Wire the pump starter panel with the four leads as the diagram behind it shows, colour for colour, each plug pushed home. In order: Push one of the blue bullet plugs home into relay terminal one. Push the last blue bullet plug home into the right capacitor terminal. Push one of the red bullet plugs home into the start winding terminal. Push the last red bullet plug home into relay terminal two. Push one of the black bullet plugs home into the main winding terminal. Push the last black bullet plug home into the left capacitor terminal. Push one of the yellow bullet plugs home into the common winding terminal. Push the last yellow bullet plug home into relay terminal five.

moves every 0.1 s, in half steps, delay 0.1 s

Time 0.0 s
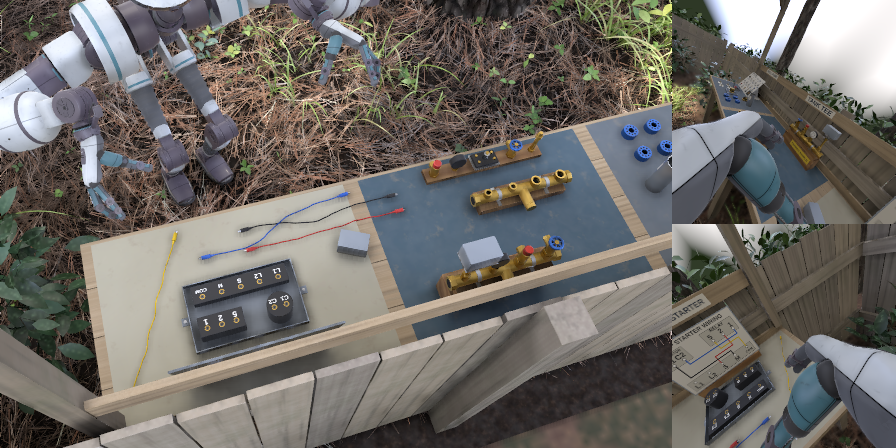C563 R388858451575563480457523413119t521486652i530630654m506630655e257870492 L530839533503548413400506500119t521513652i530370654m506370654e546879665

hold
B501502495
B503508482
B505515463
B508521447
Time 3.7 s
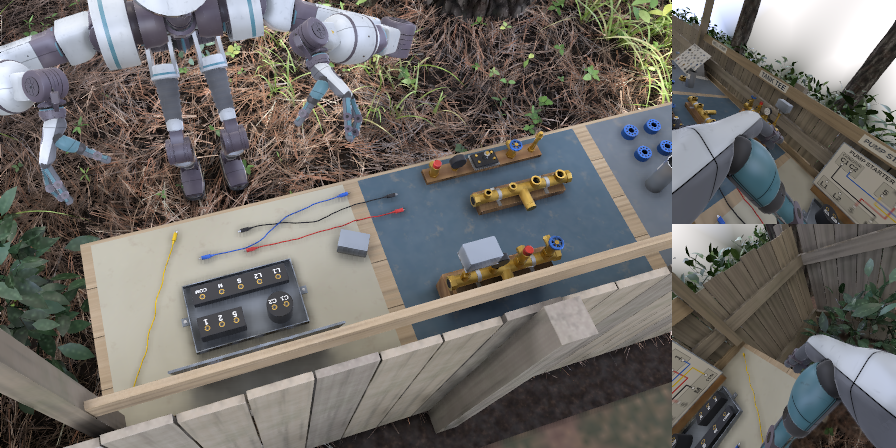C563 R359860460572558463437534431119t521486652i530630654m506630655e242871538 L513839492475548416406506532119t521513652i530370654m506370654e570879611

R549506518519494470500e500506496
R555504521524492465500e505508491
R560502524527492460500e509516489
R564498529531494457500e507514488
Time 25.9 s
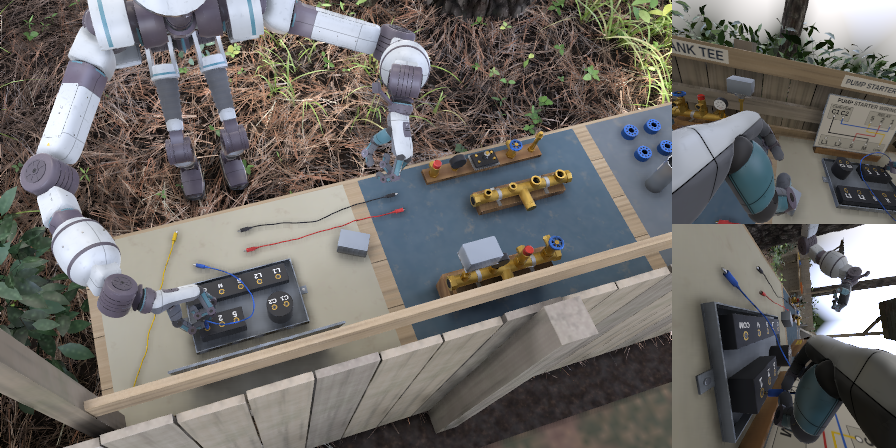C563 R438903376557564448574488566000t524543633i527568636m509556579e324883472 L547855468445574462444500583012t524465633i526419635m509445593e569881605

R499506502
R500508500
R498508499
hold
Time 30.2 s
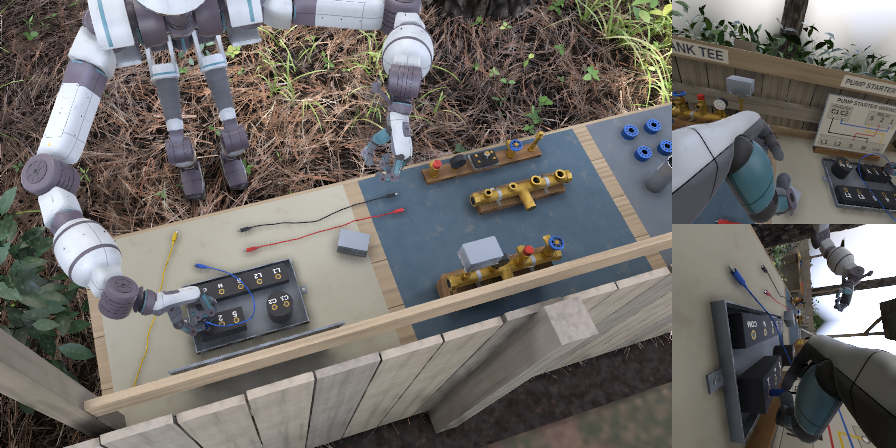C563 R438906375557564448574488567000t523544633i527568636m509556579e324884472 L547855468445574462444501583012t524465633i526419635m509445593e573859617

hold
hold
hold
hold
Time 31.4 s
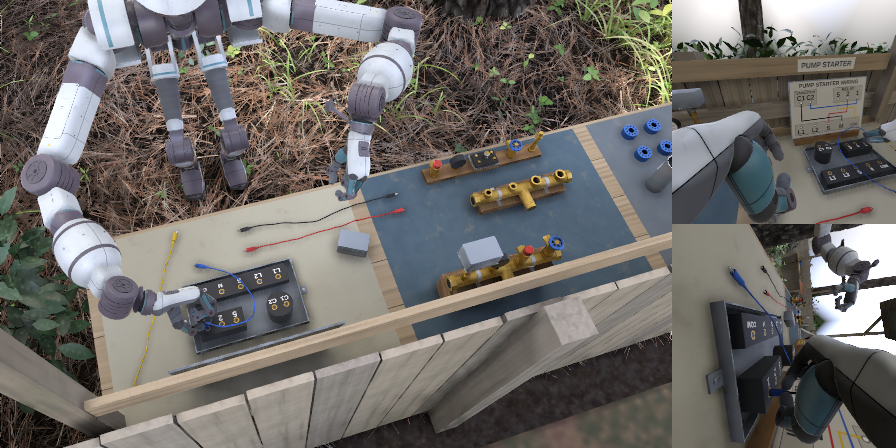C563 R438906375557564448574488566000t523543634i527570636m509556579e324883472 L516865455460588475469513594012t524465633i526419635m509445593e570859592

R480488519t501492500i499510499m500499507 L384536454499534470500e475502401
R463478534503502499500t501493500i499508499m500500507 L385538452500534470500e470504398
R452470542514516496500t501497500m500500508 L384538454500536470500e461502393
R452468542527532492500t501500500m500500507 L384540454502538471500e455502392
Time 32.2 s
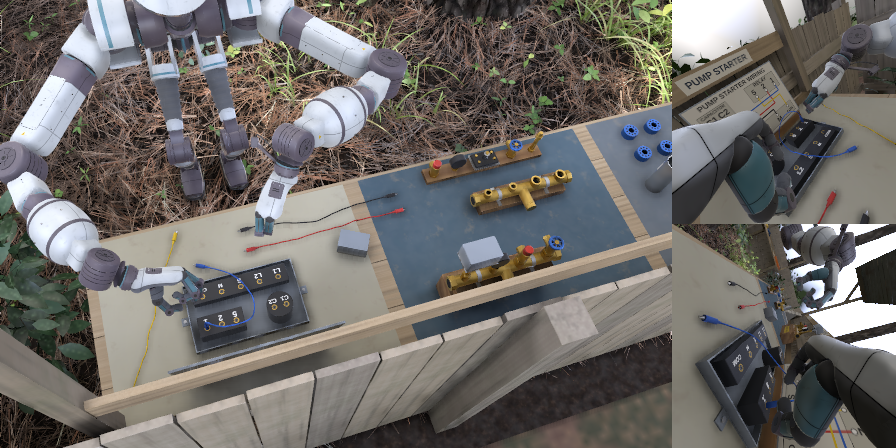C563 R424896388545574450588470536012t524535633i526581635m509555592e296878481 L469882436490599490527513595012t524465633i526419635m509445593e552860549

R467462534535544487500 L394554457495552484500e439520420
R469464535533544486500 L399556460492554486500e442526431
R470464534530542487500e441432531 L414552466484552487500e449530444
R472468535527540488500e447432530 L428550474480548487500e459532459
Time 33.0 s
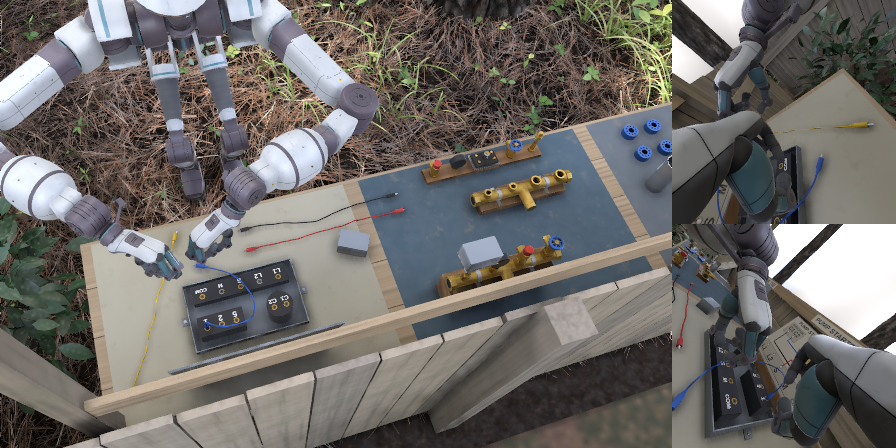C563 R411883404534585460581452466012t524535633i526581635m509555593e274860494 L437902422505596472584511553012t524465633i526419635m509445593e534869529

R465472554525540484500 L474540493474536472500
R468476549516526488500 L486538497482526479500
R477484537507512495500 L491530500491514488500
R488494521504504497500 L498518499496506495500
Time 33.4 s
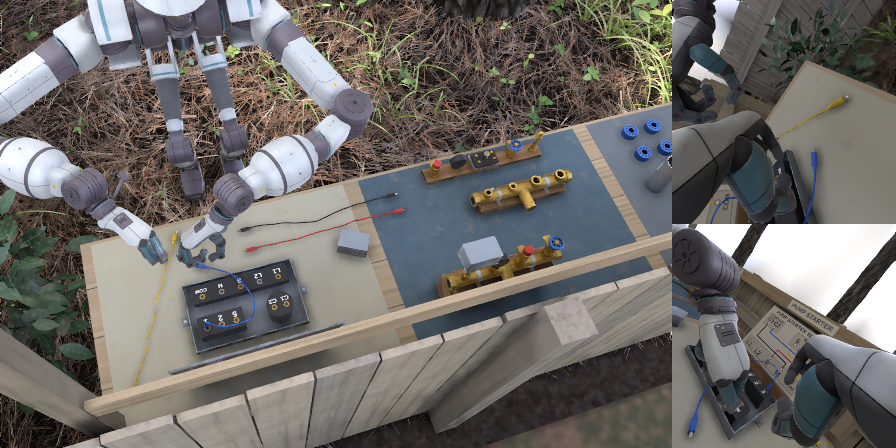C563 R404877414534587465565451442012t524535633i526581635m509555593e267862501 L432910420513589456595501531012t524465633i526419635m509445593e531871527

R496500507503502499500 L498508499498502499500
hold
hold
hold
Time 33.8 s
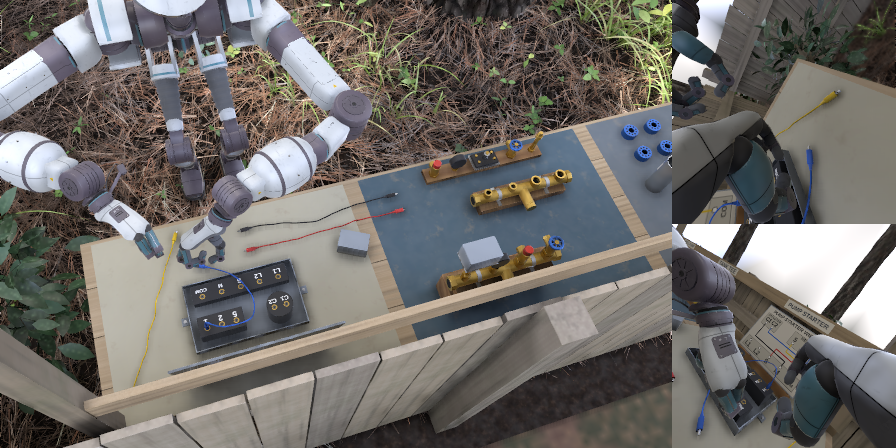C563 R403877416534587465564451441012t524535633i526581635m509555593e266861501 L432912420514588455596500529012t524465633i526419635m509445593e531872527

L506514497
L512528495
L516538493
L513536493
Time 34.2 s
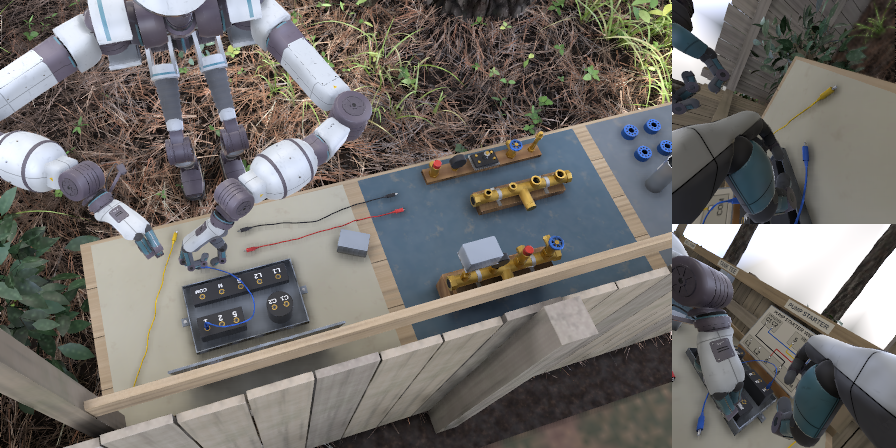C563 R403877416534587465564451441012t524535633i526581635m509555593e266861501 L434917419514588455596500529012t524465633i526419635m509445593e532874528

L509534496
L503530499e501508503
L498524503
L497516510
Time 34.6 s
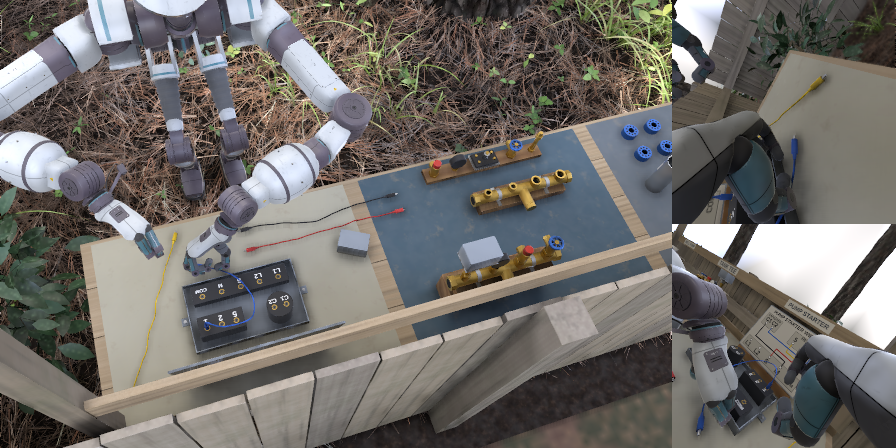C563 R403877416534587465564451441012t524535633i526581635m509555593e266861501 L435923419514588455596500529012t524465633i526419635m509445593e532877528

L494510519
L492502527
L491500532
L492500535
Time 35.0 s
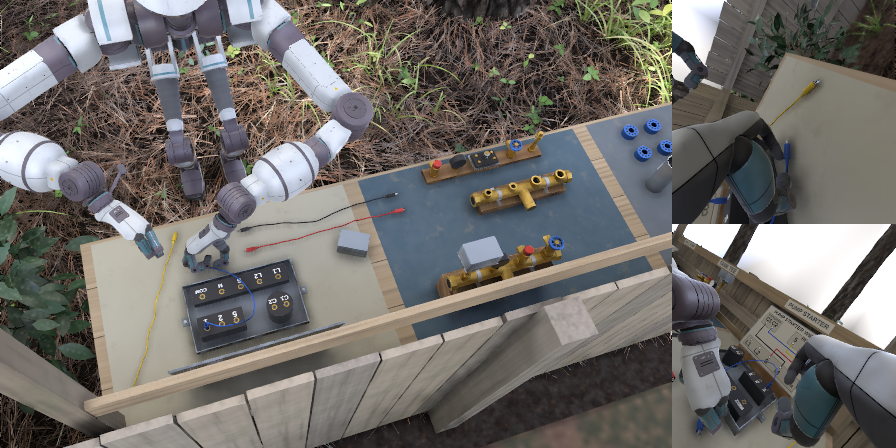C563 R403877416534587465564451441012t524535633i526581635m509555593e266861501 L433924424514588455596500529012t524465633i526419635m509445593e534878530

L490502534
L490500531
L494498519
L498494508
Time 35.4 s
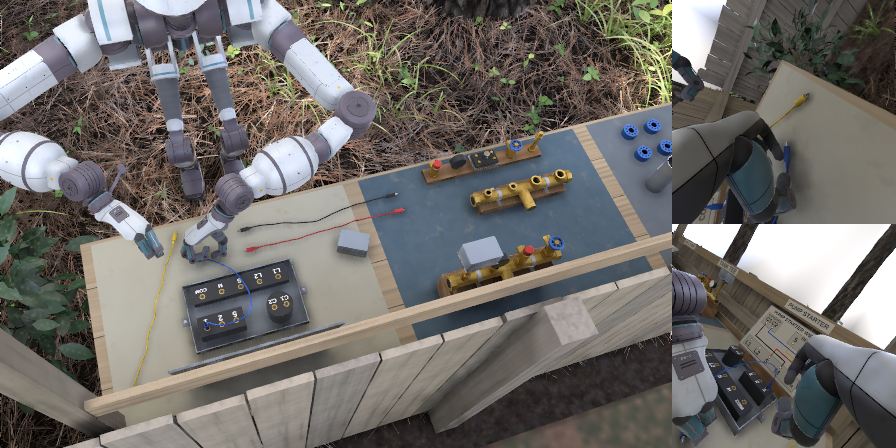C563 R403877416534587465564451441012t524535633i526581635m509555593e266861501 L431924430514588455596500529012t524465633i526419635m509445593e536878532

L501478503506496506500
L503460499512488511500
L507452499522478522500e504482500
L508456502531470531500e505488503
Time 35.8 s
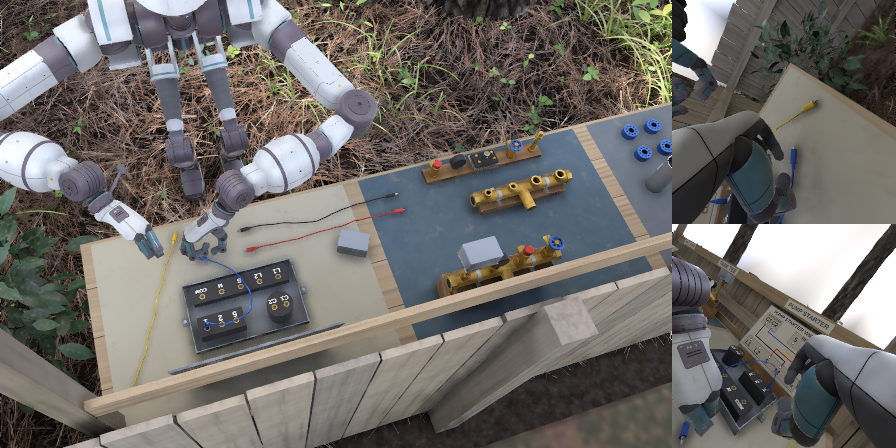C563 R403877416534587465564451441012t524535633i526581635m509555593e266861501 L432917431509593463593505537012t524465633i526419635m509445593e536876532

L514462503537466537500e508498507
L515472506537466537500e511508513
L515482506537466537500
L515490506537464537500
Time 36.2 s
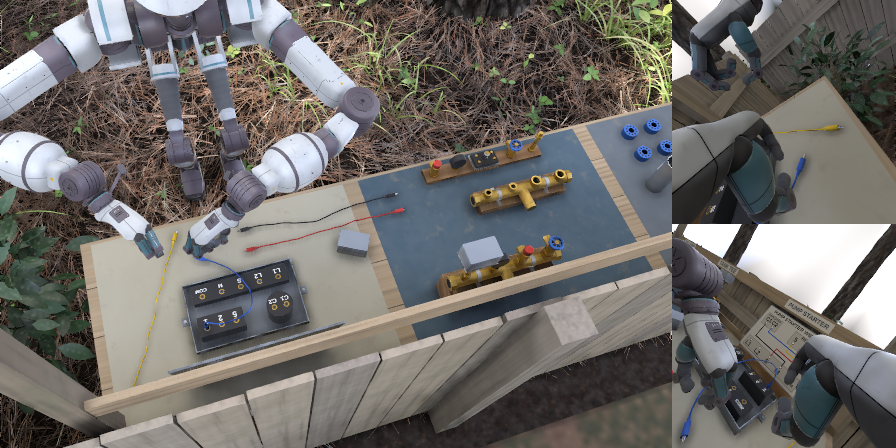C563 R403877416534587465564451441012t524535633i526581635m509555593e266861501 L434911433490599489578515561012t524465633i526419635m509445593e538877534

L517500507537464537500
L518506508535464536500
L516510509535466536500e517526528
L513516510537466537500e515528527
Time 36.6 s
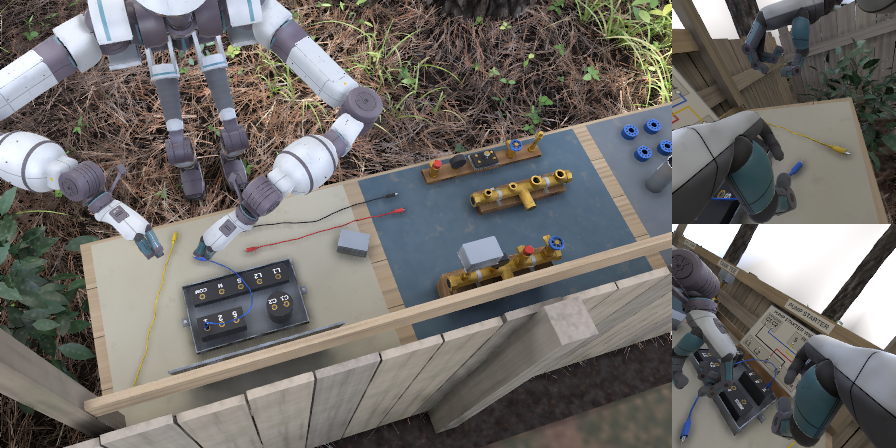C563 R403877416534587465564451441012t524535633i526581635m509555593e266861501 L436912435465593508555514582012t524465633i526419635m509445593e541882539

L512522507537466537500e516532529
L509528505535466536500
L505526503527472529500
L503522502517482519500
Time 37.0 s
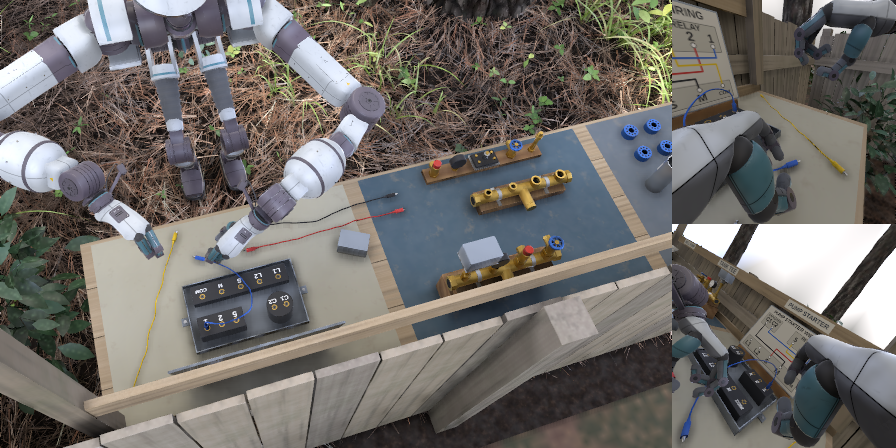C563 R403877416534587465564451441012t524535633i526581635m509555593e266862501 L437916437440578518532503595012t524465633i526419635m509445593e544889545

L502512501509490509500
L500506500504496505500
hold
hold
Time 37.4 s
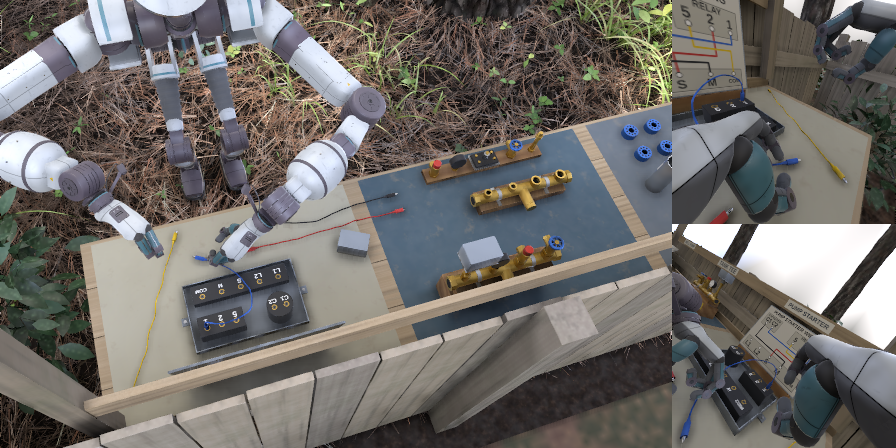C563 R403877416534587465564451441012t524535633i526581635m509555593e266862501 L437918437436574519528500596012t524465633i526419635m509445593e544891546

hold
L491506495t500498500i500502500
L481514489500502500500t500499500i500501500
L472522484t500496499i500503499m500500498
L470528481500504500500t500498500i500502500m500501500
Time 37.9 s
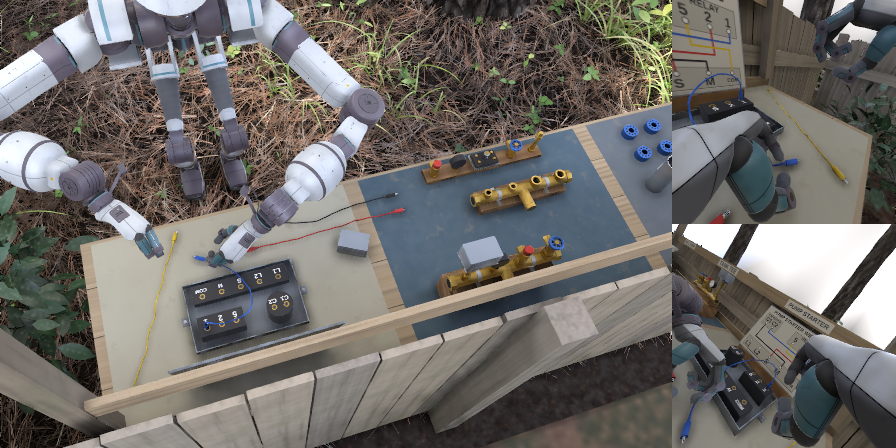C563 R403877416534587465564451441012t524535633i526581635m509555593e266862501 L434919436436574519529500596010t524463633i526420635m509445593e541893543

L477526483t500499499i500502499m500500499
L485520489t500501500i500500501m500500501
L494510494i500501500
L497506498t500497499i500504499m500500498
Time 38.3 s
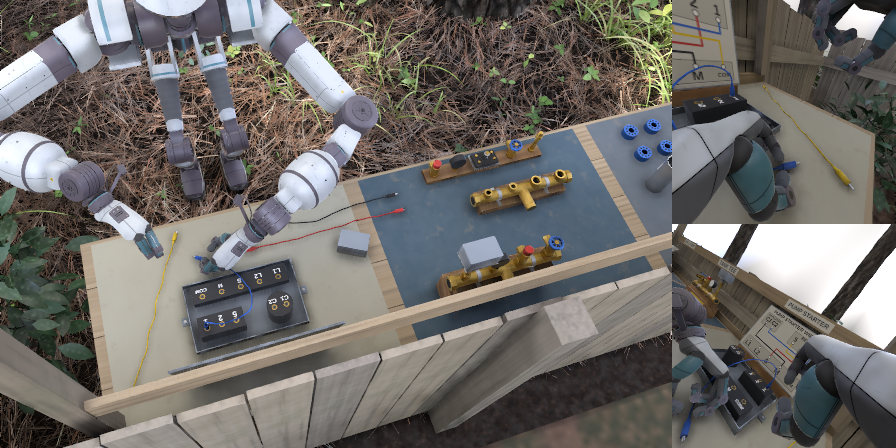C563 R403877416534587465564451441012t524535633i526581635m509555593e266862501 L430924433436574520530500595008t524462633i526422635m509446592e538895541

Lt500499500i500501500m500500501
Li500499501m500500501
L500500500500502500500t500501501
Li500499500
